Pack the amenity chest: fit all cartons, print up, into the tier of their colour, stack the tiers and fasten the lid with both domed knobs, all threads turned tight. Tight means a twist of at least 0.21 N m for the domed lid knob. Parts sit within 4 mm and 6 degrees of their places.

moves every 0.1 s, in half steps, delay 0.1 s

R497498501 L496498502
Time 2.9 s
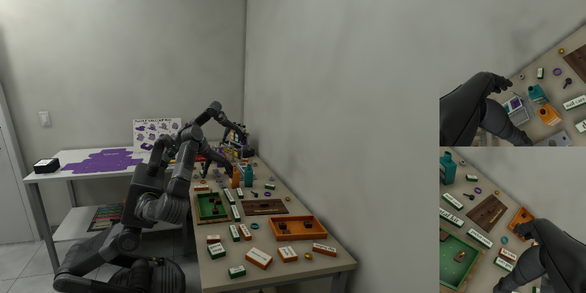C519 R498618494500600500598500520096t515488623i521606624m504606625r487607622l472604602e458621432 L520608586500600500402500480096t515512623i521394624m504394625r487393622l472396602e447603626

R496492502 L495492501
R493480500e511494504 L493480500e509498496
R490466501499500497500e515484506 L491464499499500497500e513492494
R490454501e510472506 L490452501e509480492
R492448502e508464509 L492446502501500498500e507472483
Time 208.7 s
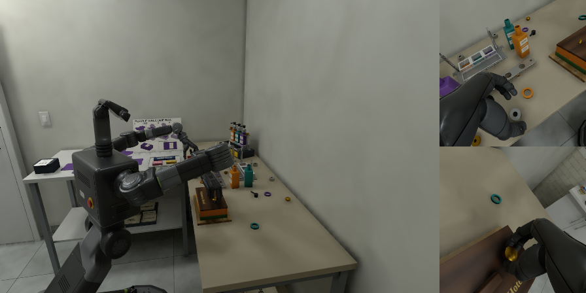C519 R495659511500600500560500420019t513530624i523564626m506563625r490543556l478542551e501584462 L454646611493594466400493500050t515486625i524421625m506421625r490460566l479461560e361609603

hold
R502498501500482500500t504507499i499494499m500497499
R502498501500462500500t501502500i500499500m500499500
R500498500500432500500t500499500i500501500m500501500e501488470
R500498500500406500500t499499500m500502500
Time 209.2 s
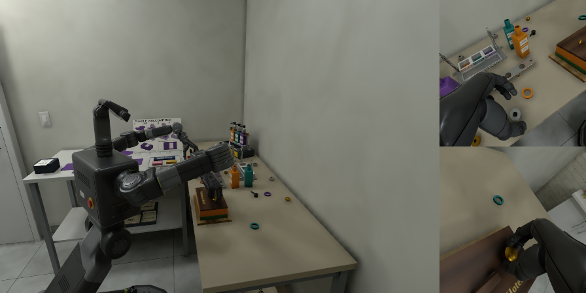C519 R495659511500600500565500424020t514529624i523565626m505563625r490543556l478542551e501584461 L454646611493594466400493500050t515486625i524421625m506421625r490460566l479461560e361609603

R500496500498390499500t500498500i500501500m500502500
R498494499500386500500t500498500i500502500m500502500e505500408
R497494498500388500500t500495500i500505500m500504500r500499502l500499501
R498494496500388500500t501495499i500504499r500497503l501498505e503544376
R499494497501388498500t501498500m501503500r500499505l500499503
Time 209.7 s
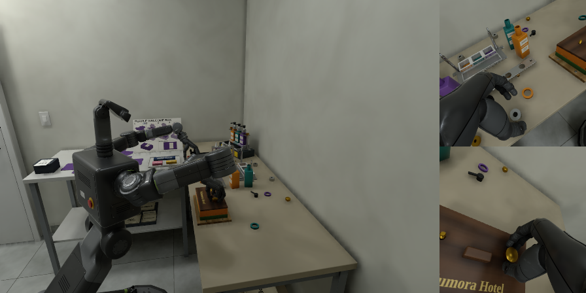C519 R495659511499600500600501506028t514525625i524568626m505567626r490543556l478542551e502583443 L454645611493594466400493500050t515486625i524421625m506421625r490460566l479461560e361609603

R499494497501390498500r500499503l501499505
R499494497501396498500i500499500r500500502l501499504
R498494499500404500500i500499500r500500502e476534414
R500494500502410501500r500500502l500499502
R500496500502414501500r500500502
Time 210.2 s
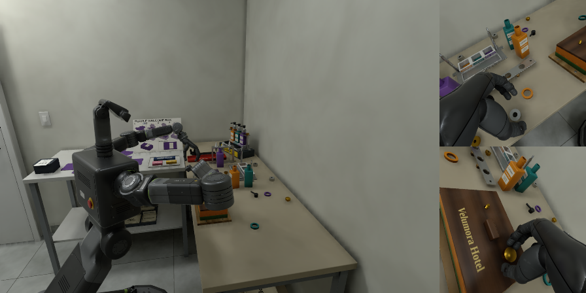C519 R495658511500600499556501583032t515523625i524570625m506570626r490541562l479540558e499596415 L454645611493594466400493500050t515486625i524421625m506421625r490460566l479461560e361609603

R500498500500418500500r500500502l500500501
R500498500500418500500r500500502e502518497
R498498499500418500500r500500502e509526508
R498498499500416500500e516530521
R497498498500406500500
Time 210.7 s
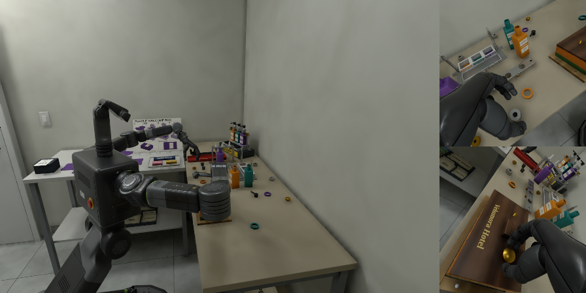C519 R496658511500600499488501599032t515523625i524570625m506570626r490541565l478539559e498601410 L454645611493594466400493500050t515486625i524421625m506421625r490460566l479461560e361609603

R497498501500396500500
R497496501500392500500
R496498500500390500500
R496498500500388500500
R497500501500386500500e519496606
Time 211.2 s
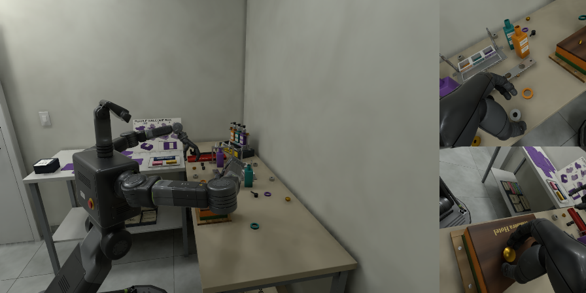C519 R496658511500600499417501556032t515523625i524570625m506570626r490541565l478539559e504603425 L454646611493594466400493500050t515486625i524421625m506421625r490460566l479461560e361609603

R497502501500388500500
R497502501500388500500e505484602
R497504498498388499500
R498500499499388497500e496486583
R498502499501388498500e492478574
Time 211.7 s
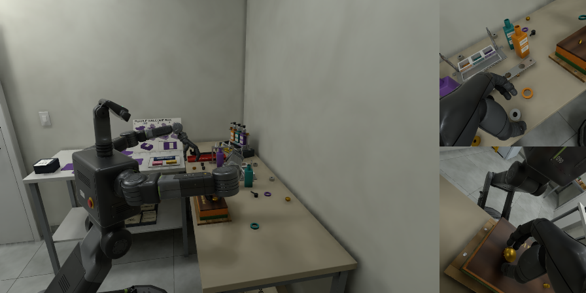C519 R495658511500600500407500463032t515523625i524570625m506570626r490541565l478539559e506602449 L454646611493594466400493500050t515486625i524421625m506421625r490460566l479461560e361609603

R498502499500396500500e487460562
R499500497498432499500
R499498497498472499500
hold
hold
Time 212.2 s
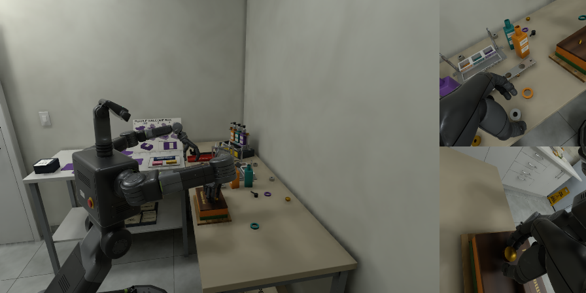C519 R495659511500600500452500412032t515523625i524570625m506570626r490541565l478539559e504596461 L454646611493594466400493500050t515486625i524421625m506421625r490460566l479461560e361609603

hold
hold
Rt500504500i500497500m500496500
Rt500506500i500495500m500494500
Ri500495500m500494500
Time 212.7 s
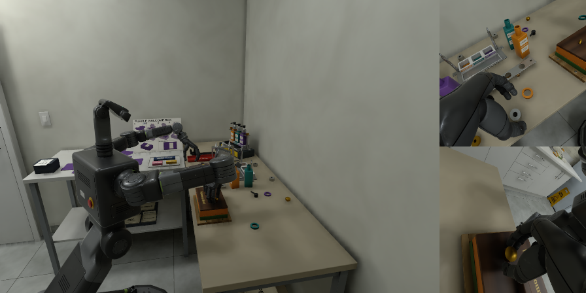C519 R495659511500600500452500413028t515525625i524568625m506568626r490541565l478539559e504596461 L454646611493594466400493500050t515486625i524421625m506421625r490460566l479461560e361609603

Rt500505500i500495500m500494500
Rt501502499i500499500m500498499
Rt501506498i500498499m500497498r500500499l501500499
Rt501511497i499496498m500495497r500500497l501500497
Rt501512497i499495499
R498496499500506500500i499495499m500494498r500500497l501500497
R498496499501542498500r500500497
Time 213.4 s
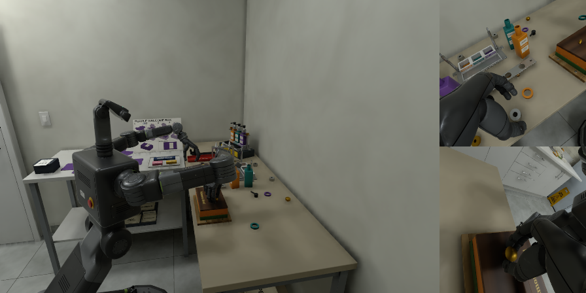C519 R495659511500600500451500413021t515529624i524565625m506564625r490541563l479539557e504596461 L454646611493594466400493500050t515486625i524421625m506421625r490460566l479461560e361609603

R498498499501584498500l500500498e506502462
R499498497502610501500r500500497l500500498
R499496497502616501500
R498496499502614501500r500501497l500501498e504508414
R498498499500614500500
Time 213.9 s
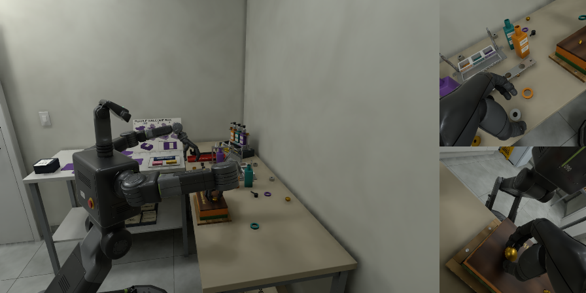C519 R495659511500600500404500471020t514529624i524565625m507564625r490540559l479539554e506598450 L454646611493594466400493500050t515486625i524421625m506421625r490460566l479461560e361609603

R498498499500614500500e493502401
R497498498501616498500t502511497r499501499l500501499
R497498498501616498500
R497498498503612499500e474504406 Le504502500
R498496499502606501500t503511497r500501499l500501499
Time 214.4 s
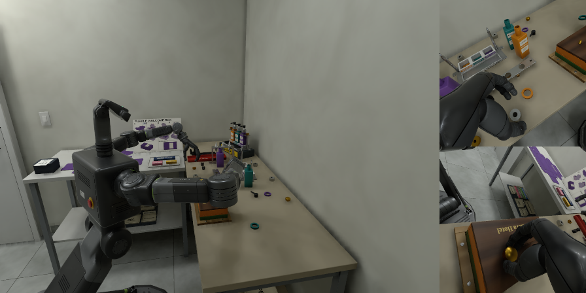C519 R496659511501600499423501564020t514529624i524565625m507564625r490542557l478541552e504599426 L454646611493594466400493500050t515486625i524421625m506421625r490460566l479461560e361609603

R497498501500598500500
R497498501500590500500
R496496500501584498500
R496498500500580500500
R496498500500582500500e499516490
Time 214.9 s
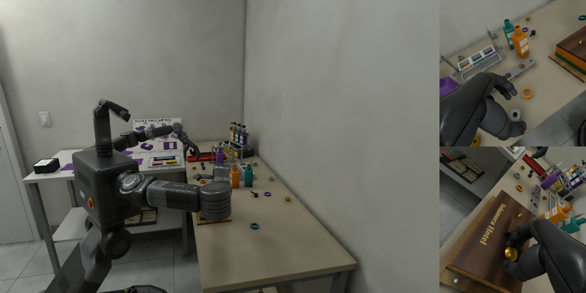C519 R496659511500600500485500599020t514529624i524565625m507564625r490543556l478542551e498600411 L454645611493594466400493500050t515486625i524421625m506421625r490460566l479461560e361609603

R496498500500584500500
R497498501500588500500
R497498501498594499500
R497498501498600499500
R497498501498608499500
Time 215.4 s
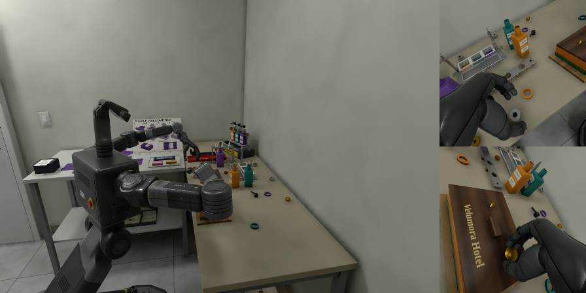C519 R496659511500600500562500579020t514529624i524565625m507564625r490543556l478542551e499601413 L454645611493594466400493500050t515486625i524421625m506421625r490460566l479461560e361609603

R497498501498612499500e530466624
R497498501498616499500
R497496501498616499500
R497498501498616499500e501470626
R497498501497616501500t504511497i499495498m499496498e488450616
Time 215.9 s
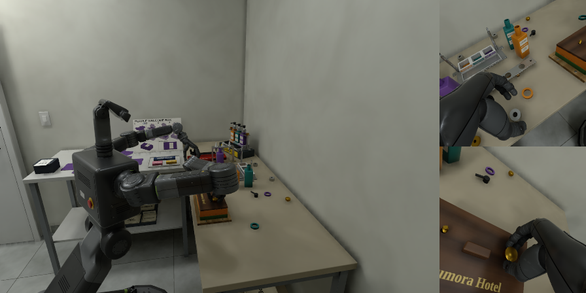C519 R495659511499600501600501495020t514529624i524565625m507564625r490543556l478542551e505595440 L454646611493594466400493500050t515486625i524421625m506421625r490460566l479461560e361609603

R497498501496616500500e476434604
R497496501496616500500e473444591
R497496501498586499500e479466560
R498496499498544499500
R498496499499512502500
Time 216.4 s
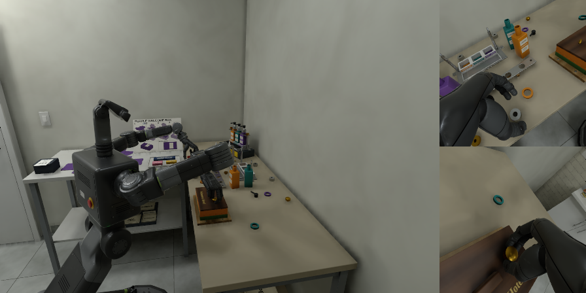C519 R495660511501600500564500423020t514530624i524565625m505564625r490543556l478542551e501584462 L454646611493594466400493500050t515486625i524421625m506421625r490460566l479461560e361609603

hold
hold
R500496500500484500500t502506499i499496499m500497499
R500496500500464500500t500502500i500499500m500499500
R498496499500432500500t500499500i500501500m500501500
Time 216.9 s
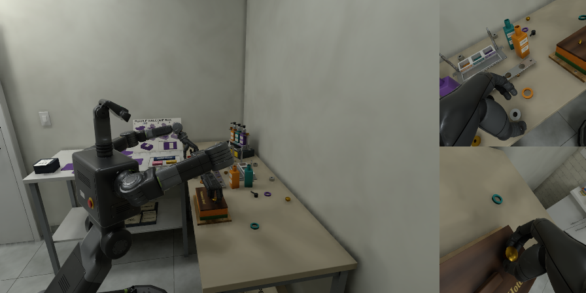C519 R495659511500600500565500424020t515529624i524565625m505564625r490543556l478542551e501583463 L454646611493594466400493500050t515486625i524421625m506421625r490460566l479461560e361609603

R500498500500406500500t500499500i500502500m500502500e503490451
R498498499500390500500t500498500i500503500m500502500
R498496496498388499500t500498500i500503500m500502500
R498494496498390499500t499498500i500501500e511530390
R499494497500390500500m500502500
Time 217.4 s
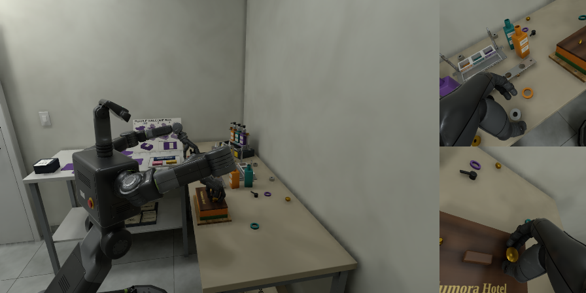C519 R495659511500600500599500487026t515527624i524568625m505568625r490543556l478542551e502583448 L454646611493594466400493500050t515486625i524421625m506421625r490460566l479461560e361609603

R499494497500388500500t500498500i500501500r500498503l500500503e495558365
R499494497500390500500m501501500r500498506l501498505
R499494497500396500500m501501500r500499504l501498506
R498494499502402501500r500500502l500499503
R498496499502410501500t500499500r500500502l500500502
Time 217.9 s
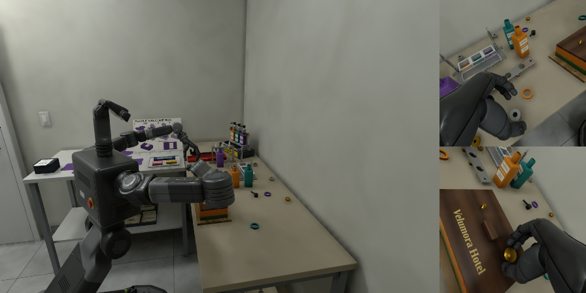C519 R495658511500600499563501578030t515524624i524570625m506570625r490541561l479540556e501595419 L454646611493594466400493500050t515486625i524421625m506421625r490460566l479461560e361609603

R500496500502414501500l500500502
R500496500500416500500r500500502
R500498500500418500500r500500502
R500498500500416500500r500500502l501499501e509516512
R498498499500414500500r500500502e516524523
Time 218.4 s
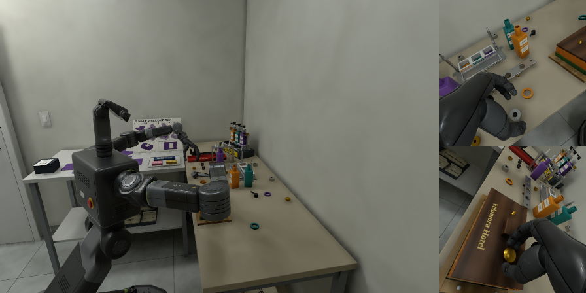C519 R495658511500600499501501600031t515524624i524570625m506570625r490541564l478540559e498600410 L454646611493594466400493500050t515486625i524421625m506421625r490460566l479461560e361609603

R497498498500406500500
R496498500500398500500
R496496502502390501500
R496498502502388501500
R497500501500388500500
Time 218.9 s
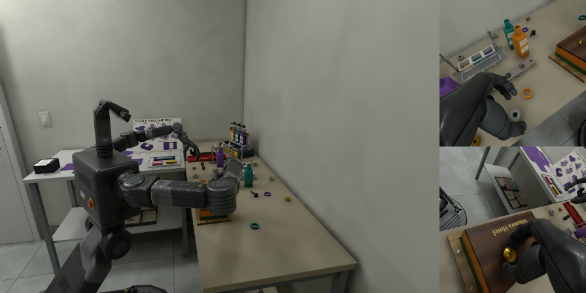C519 R496658511501600499428501569031t515524624i524570625m506570625r490541565l479539559e503603421 L454645611493594466400493500050t515486625i524421625m506421625r490460566l479461560e361609603

R497502498498388499500e518496603
R497502498498388499500
R498502499500388500500e504482600
R498502499500388500500
R498500499499390497500
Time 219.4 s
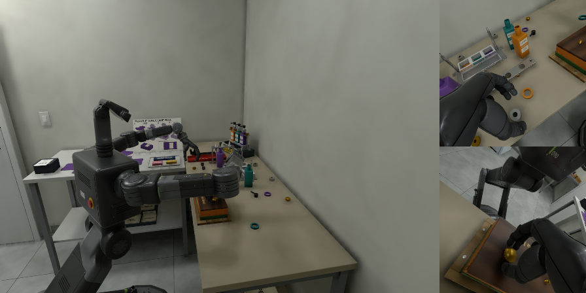C519 R495659511500600500402500480031t515524624i524570625m506570625r490541565l479539559e507602445 L454646611493594466400493500050t515486625i524421625m506421625r490460566l479461560e361609603

R498502499499388497500e491480571
R498502499498398499500e488468560
R500498500498436499500
R498498499498474499500
hold
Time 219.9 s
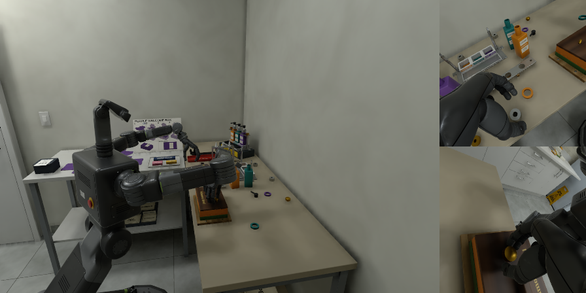C519 R495659511500600500450500413031t515524624i524570625m506570625r490541565l479539559e505597461 L454646611493594466400493500050t515486625i524421625m506421625r490460566l479461560e361609603

hold
hold
hold
Rt500503500i500498500m500497500
Rt500505500i500496500m500495500
Rm500495500
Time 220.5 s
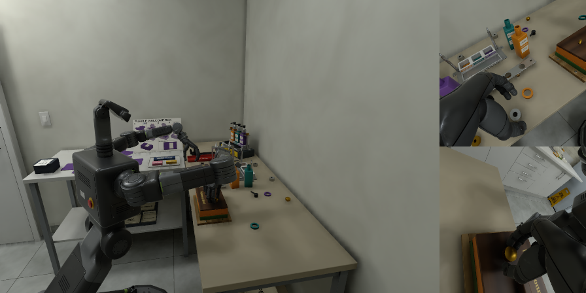C519 R495659511500600499452500412028t515525624i524569625m506568625r490541565l479539559e505597461 L454646611493594466400493500050t515486625i524421625m506421625r490460566l479461560e361609603

Rt500504500i500496500m500495500
Rt500499500i500496500m500495500
Rt501500500i500501500m500499500
Rt501505499i499500500m500498499
Rt501511498i499498499m500497498r500500498l500500498
R498500499500510500500t501513497i499495499m500495498r500500497
R499500497502548501500t501511497r500500497l501500497
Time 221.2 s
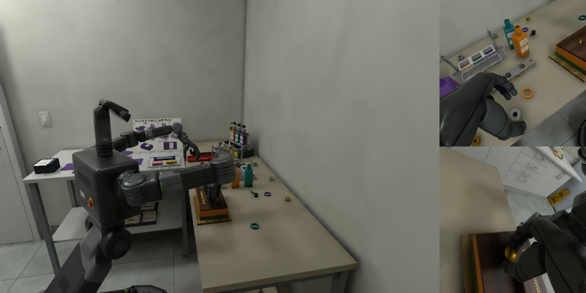C519 R495659511500600499452500413021t515529624i523565625m506564625r490541564l479539558e505597461 L454646611493594466400493500050t515486625i524421625m506421625r490460566l479461560e361609603

R499498497503588499500t501511497i500495499m500493498r500500497e507506456
R499498497501610498500r500500497l501501498
R499498497500616500500r500500497l500500498e506506430
R499500497502616501500r500500497l500500498
R499498497502616501500e497504401
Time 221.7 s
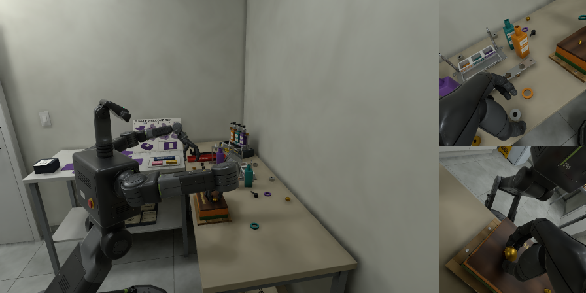C519 R496659511500600499404500473021t515529624i524564625m507564626r490540560l479539555e506599450 L454645611493594466400493500050t515486625i524421625m506421625r490460566l479461560e361609603

R497498498500614500500r500501497l500501498
R497500498500614500500
R498500499501614498500e477506396
R498498499503612499500t502512497r499501499l500501499
R497498498503606499500
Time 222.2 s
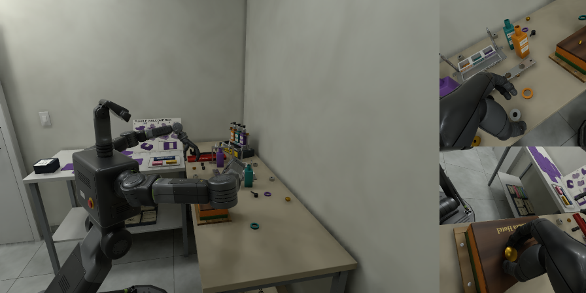C519 R496659511500600499424501565021t514528624i524564625m507564626r490541557l479540552e504600426 L454645611493594466400493500050t515486625i524421625m506421625r490460566l479461560e361609603

R497500498501598498500
R497500501501590498500e479498453 Le502500501
R497498501501586498500
R496498500500582500500
R496500500500584500500e500516493
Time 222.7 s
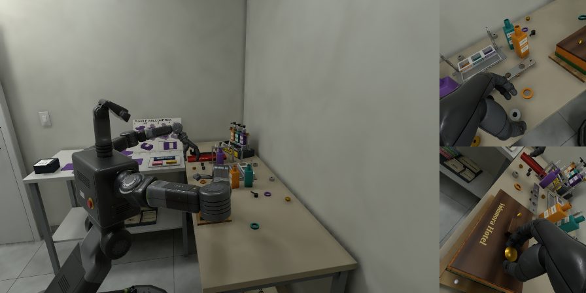C519 R496659511500600500494500600021t514528624i524564625m507564626r490542556l478541552e498601410 L454646611493594466400493500050t515486625i524421625m506421625r490460566l479461560e361609603

R497500501500584500500
R497500501500588500500
R497498501500594500500
R497498501500602500500
R497500501498608499500
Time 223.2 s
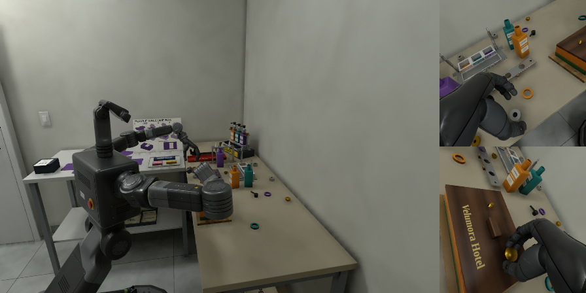C519 R495660511499600500564500577020t514528624i524564625m507564626r490542556l478541552e500601414 L454645611493594466400493500050t515486625i524421625m506421625r490460566l479461560e361609603

R499500502498614499500t504512497r500501499l500501499
R499498502498616499500
R499498502498616499500e514486631
R497500501498614499500e497460624
R497498501498616499500e485438614
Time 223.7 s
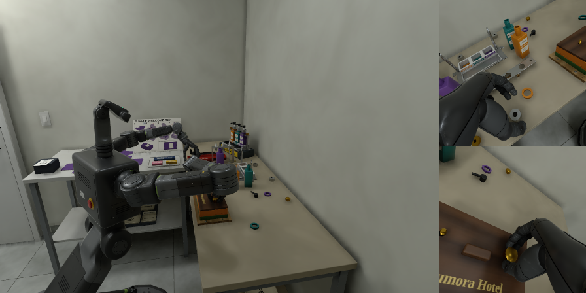C519 R496660511499600501600501491020t515528624i524563625m507564626r490543555l478542551e506597441 L454645611493594466400493500050t515486625i524421625m506421625r490460566l479461560e361609603

R498498499496618500500e476434602
R498498499497612501500e474448580
R498498499497576501500
hold
R498498499499508502500
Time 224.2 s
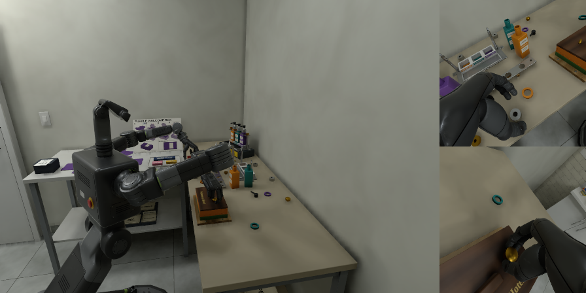C519 R496660511501600500561500421020t516529624i524563625m507564626r490543555l478542551e501584462 L454646611493594466400493500050t515486625i524421625m506421625r490460566l479461560e361608603

hold
hold
R498498499500484500500t500506499i500499500m499496499
R498498499500462500500t500501500i500499500m500499500
R498498499500430500500t500499500i500501500m500501500e501488470
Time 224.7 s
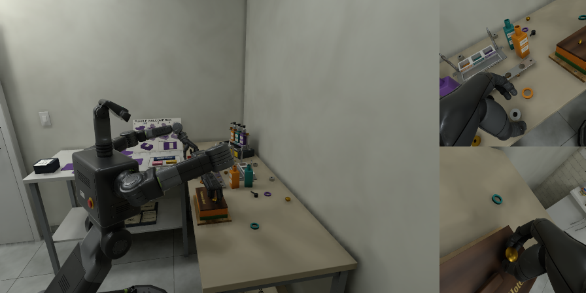C519 R496660511500600500565500424020t516529624i524564625m506564626r490543555l478542551e501584462 L454646611493594466400493500050t515486625i524421625m506421625r490460566l479461560e361608603

R498498499500404500500t500498500i500501500m501502500
R499498497500388500500t499498500i500502500m500502500e505492424
R499496497500384500500t499498500i500503500m500502500
R497494498500382500500t500497500i500503500m500503500e509530378
R497494498500384500500t500498500i500503500m500504499r500499502l500500502
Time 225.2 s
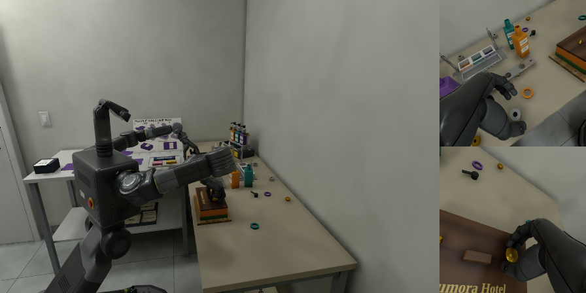C519 R495659511500600500600500500027t516525624i524567625m507567626r490543555l478542551e502583448 L454646611493594466400493500050t515486625i524421625m506421625r490460566l479461560e361608603

R499494497500386500500t499499500m500502499r500498506l501498505
R501494498500388500500r500499504l501497506
R501494498501396498500i500501500r500499507l501499503
R500494500503406499500l500500502
R498496499502412501500r500499504l500500502e479522444
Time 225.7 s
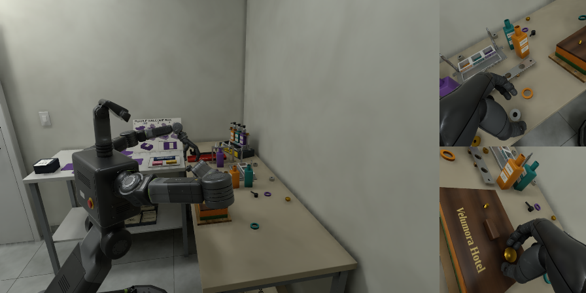C519 R495659511500600499565501576031t515524624i524569625m507570625r490541561l478540556e500595417 L454645611493594466400493500050t515486625i524421625m506421625r490460566l479461560e361608603

R500496500499416502500r500500502
R500496500500420500500e496520486
R500496500500420500500l501500501e504528500
R499498497500418500500
R498498499502416501500e515526525 Le500502500
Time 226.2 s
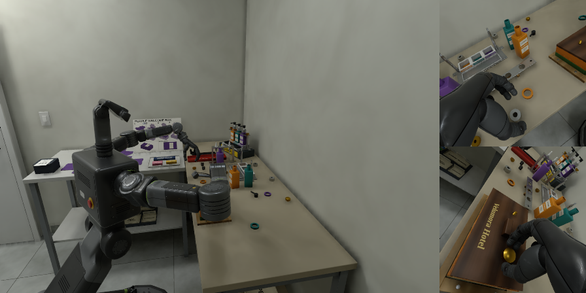C519 R496658511500600499499501600031t515524624i524570625m507570625r490540566l478540558e498600410 L454645611493594466400493500050t515486625i524421625m506421625r490460566l479461560e361608603

R497496501502408501500l500499501e521528543 Le498500499
R497500498500396500500
R497498501500388500500
R496498500500384500500
R496498502500382500500e524498602
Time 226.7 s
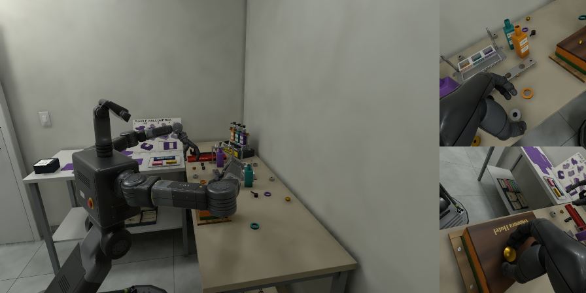C519 R496658511500600500419500559031t515524624i524570625m507570625r490540566l478539560e503605422 L454646611493594466400493500050t515486625i524421625m506421625r490460566l479461560e361609603

R497500501500382500500
R498502499498382499500e510486610
R497502498499382497500
R497502498499382497500e498486591
R498504499498384499500e492474581
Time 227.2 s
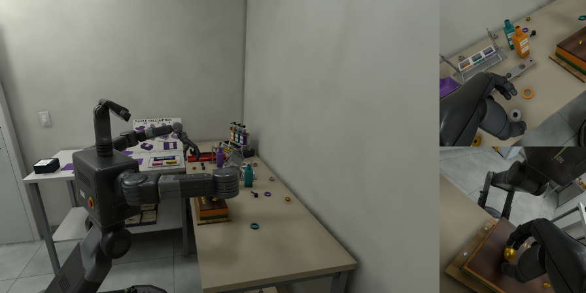C519 R495659511500600501407500463031t515524624i524570625m507570625r490540566l478539560e507603447 L454645611493594466400493500050t515486625i524421625m506421625r490460566l479461560e361608603

R500500500498398499500e488454569
R500498500499426497500e488458544
R499500497499456497500
hold
R499500497500496500500
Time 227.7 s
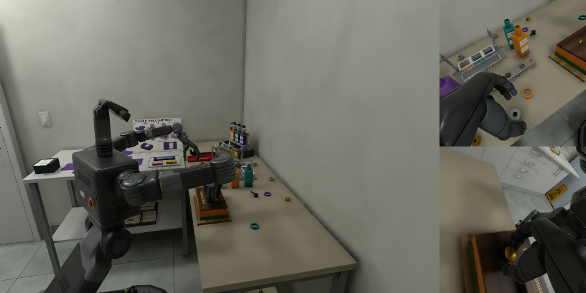C519 R495659511500600500450500414031t515524624i524570625m507570625r490540566l478539560e505597461 L454646611493594466400493500050t515486625i524421625m506421625r490460566l479461560e361608603

hold
hold
Rt500503500i500497500m500498500
Rt500505500i500495500m500495500
Rt500505500
Rt500505500i500495500m500495500
